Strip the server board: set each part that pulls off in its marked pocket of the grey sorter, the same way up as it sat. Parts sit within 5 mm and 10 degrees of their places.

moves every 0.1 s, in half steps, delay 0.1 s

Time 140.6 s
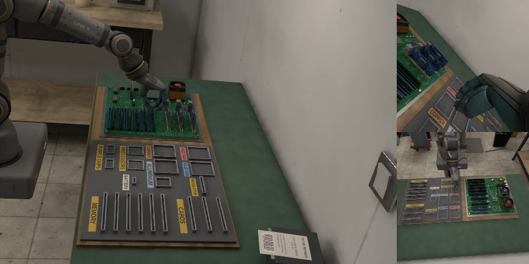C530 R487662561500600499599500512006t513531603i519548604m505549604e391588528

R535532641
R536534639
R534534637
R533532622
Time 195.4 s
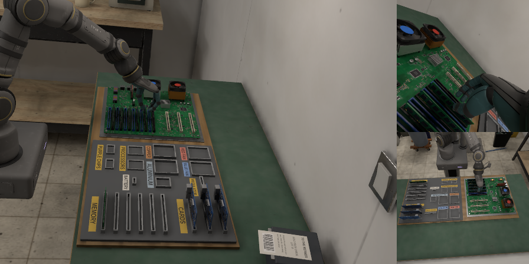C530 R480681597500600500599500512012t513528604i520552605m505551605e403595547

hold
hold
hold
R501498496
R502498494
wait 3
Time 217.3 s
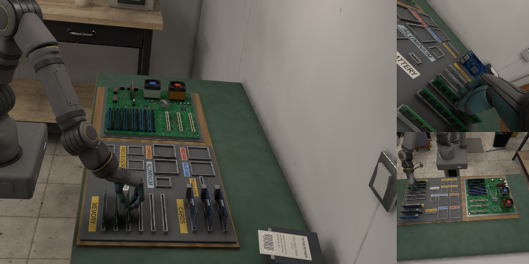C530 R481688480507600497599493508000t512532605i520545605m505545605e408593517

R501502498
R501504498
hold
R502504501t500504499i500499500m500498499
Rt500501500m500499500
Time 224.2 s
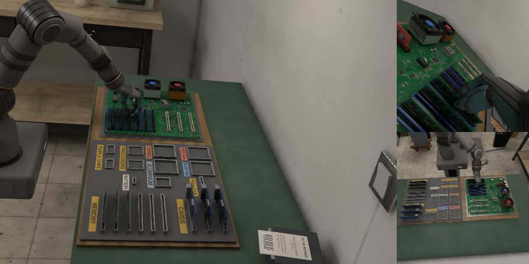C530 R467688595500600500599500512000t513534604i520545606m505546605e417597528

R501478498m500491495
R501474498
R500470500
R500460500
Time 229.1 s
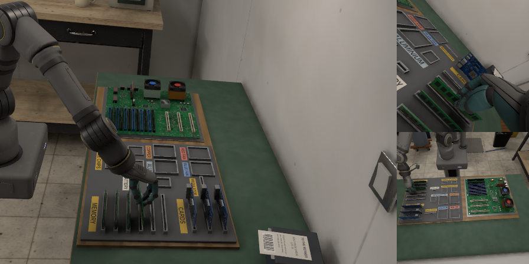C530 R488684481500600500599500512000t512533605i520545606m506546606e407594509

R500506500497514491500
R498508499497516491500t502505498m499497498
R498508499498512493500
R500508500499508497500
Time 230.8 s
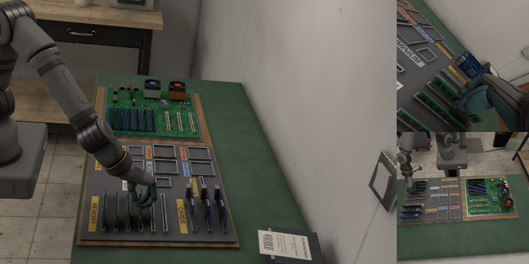C530 R488686481505600498600496504000t513533604i520545606m505546605e406594510

R503500499
R502502501
R502506501
R500508500t500505499m500498500
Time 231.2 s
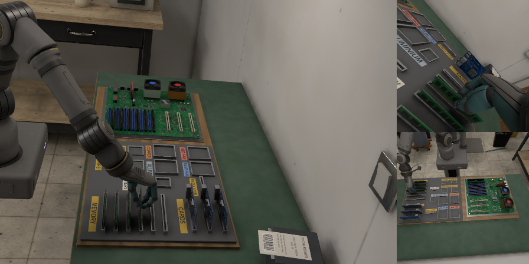C530 R488686481504600499600496508000t513533604i520545606m505546605e407594509

R500508500
R500508500
hold
hold
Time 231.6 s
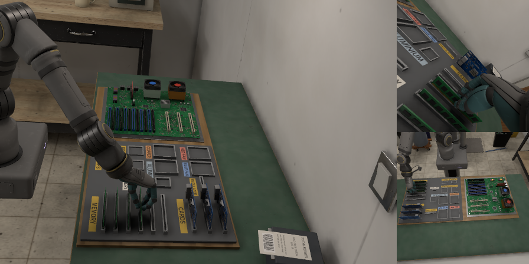C530 R488688481504600499600496508000t512533605i520545606m505546606e407594508

hold
hold
R500504500
hold
R500506500
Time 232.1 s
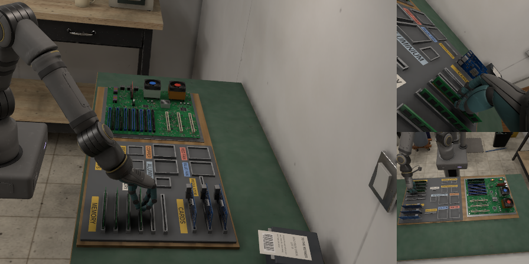C530 R488688481504600499600496508000t512533605i520545606m505546606e407594508

Rt501504499i500498500m500498499
R503504499t500501500i500499500m500499500
Rt500499500i500500499m500501500
Rt500499500i500501500m500502500
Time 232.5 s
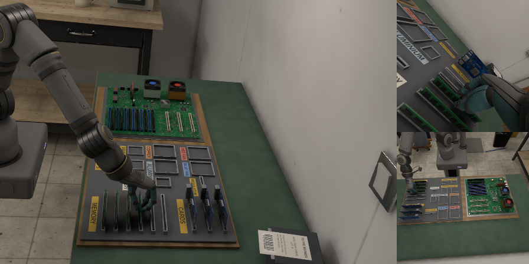C530 R488689481504600499600496508001t512532605i521545606m505546606e408595508

R500500500t500498500i500503500m500502500
Rt500498500i500503500m500503500
Rt500495500i499506500m500505500
Rm500504500
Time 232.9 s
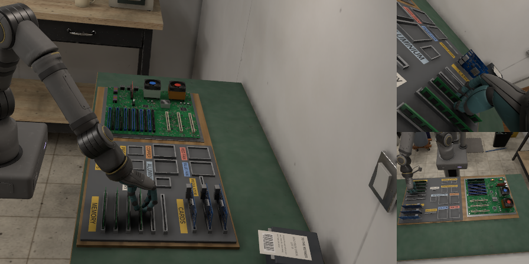C530 R488689481504600499600496508005t512530605i521547606m505548606e408595508

Ri500503500
Rt500499500
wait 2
R499478502
R498460512t500501500m500499500
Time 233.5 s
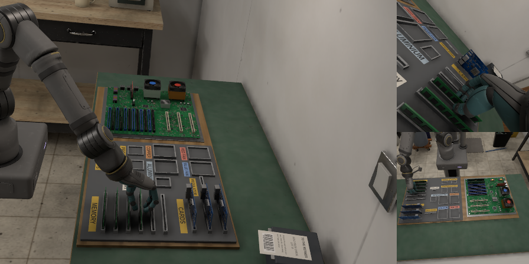C530 R488689481504600499600496508013t512527605i521552606m505552606e408595508

R491454543499498502500
R483464579
R474478609
R470488627
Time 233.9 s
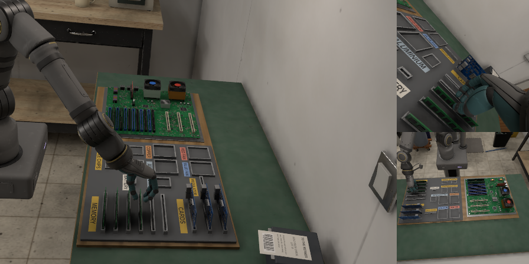C530 R487683486503600498600497509012t512527605i521552606m505551606e404592513

R467494636501498503500
R466496640
R465496642
R466496640502498501500
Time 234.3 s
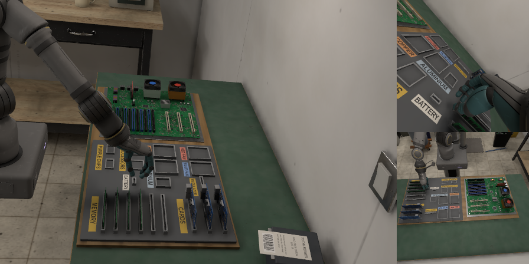C530 R482681508503600499600498509012t512527605i521552606m505551606e395589521

R466496640
R468496641501498503500
R468494641
R468494641e469504551
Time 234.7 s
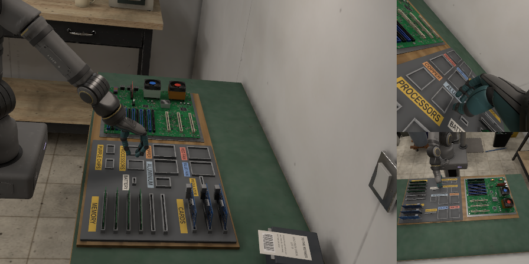C530 R477681531502600499599498510012t512527605i521552606m505551606e387588527

R466494640502500501500e469508559
R465498642e471512566
R463498643503498503500e470514568
R463500643e470518568
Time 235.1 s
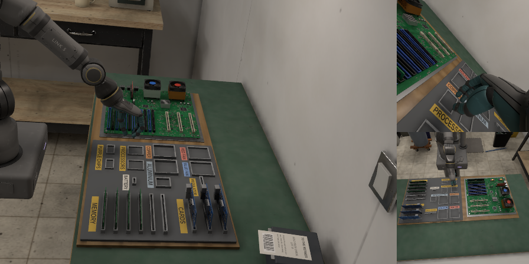C530 R472680551502600499599498510012t512527605i521552606m505551606e381589536

R462500641
R460500638501498503500
R463500625
R469502605
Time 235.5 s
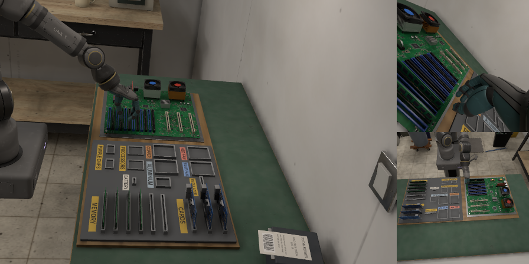C530 R466679577501600499599499511012t512527605i521552606m505551606e376592548

R478508577
R486512552502498501500
R493510529
R496506511
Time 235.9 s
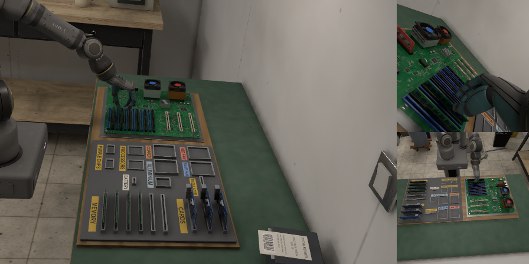C530 R461680592500600499599500511012t512527605i521552606m505551606e373596556

hold
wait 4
R503498497
hold
hold
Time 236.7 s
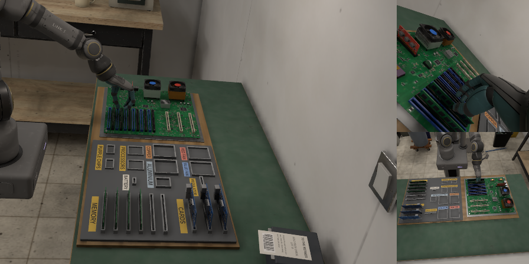C530 R461681594500600500599500512012t512527605i521552606m505551606e373597557

R503516497
R501532496
R501540496
R501534498
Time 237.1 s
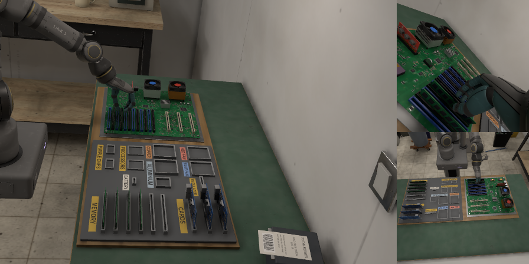C530 R461684594500600500599500512012t512527605i521552606m505551606e374597558

R501520498
hold
hold
Rt500505500i499496500m500496500
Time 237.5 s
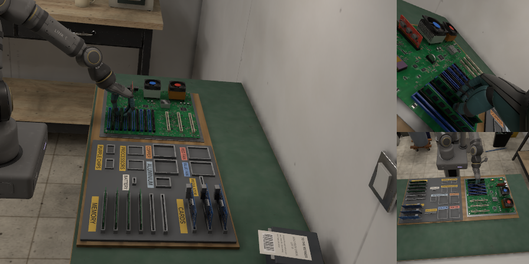C530 R461687594500600500599500512012t512527605i521552606m505551606e375598560

Rt500507500i499494500m500494500
Rt500507499i500494499m500494499
Rt500506499i500493499m500494499
Rt501505498i500497499m500497498
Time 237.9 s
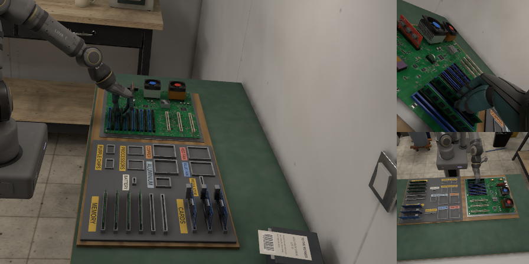C530 R461688594500600500599500512002t512533605i520547606m505547606e375598560

Rt502513495i498494498m500494497
Rt503520491i497491496m499491495
R503496499t502520491m499491495
R503490499i498490495m499490494
R503486499i498490496m500490495
R503480499
R501474498i498491496
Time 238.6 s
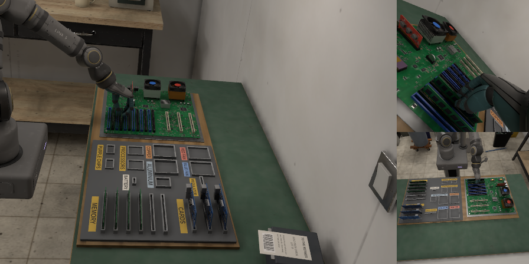C530 R461687594500600500599500512000t512535604i520545605m505545605e375598560

R501468498
R501460496
R501456496
R501466498
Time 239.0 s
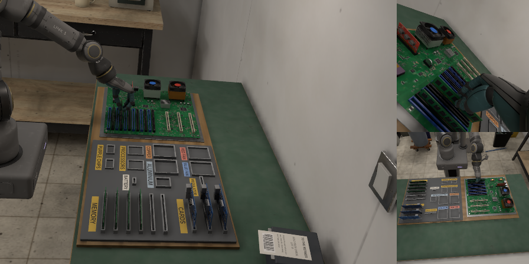C530 R461682594500600500599500512000t512535604i520545605m507546605e374597557

hold
hold
hold
hold
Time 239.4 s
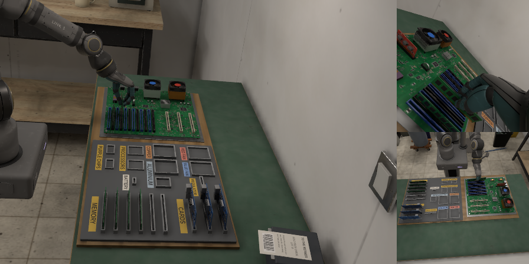C530 R461678594500600500599500512000t512535604i520545605m507546605e373596555

R509498480t503515494i498493497m498492496
R516494457t502512496i498495498m498494497
R526496424t502510497i499496499
R533498401t501508498i499496499m499496498
R540500380t501507498i500496499m500496498
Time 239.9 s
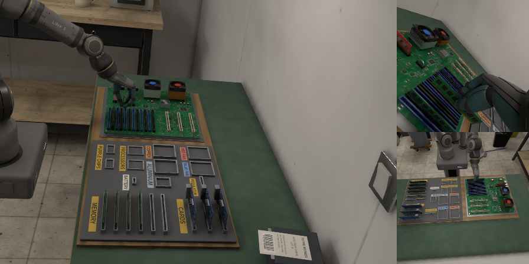C530 R463677589500600500599500512000t513535604i520546605m505546605e374594552

R544500369t501506498i499496499
R544502363t501506498m500497499
R544504363i499497499
R544504361t501505498
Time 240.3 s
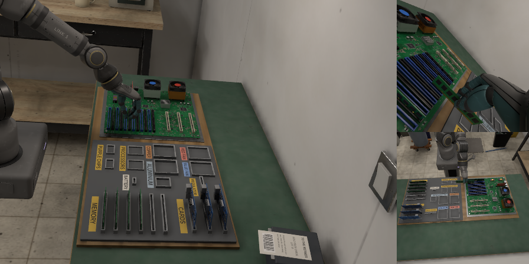C530 R469677568500600501599500512000t513534605i520546606m505546605e379590541

R544504361
R545504359
R543504358
R543502358m500498499
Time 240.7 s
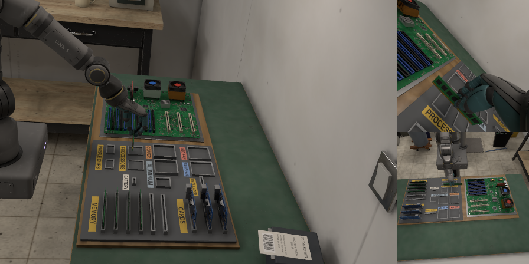C530 R476678546500600501599500512000t513534605i520546606m505546606e385588531

R545502359
R545502359t500505499
R545502359i500498499
R545502359
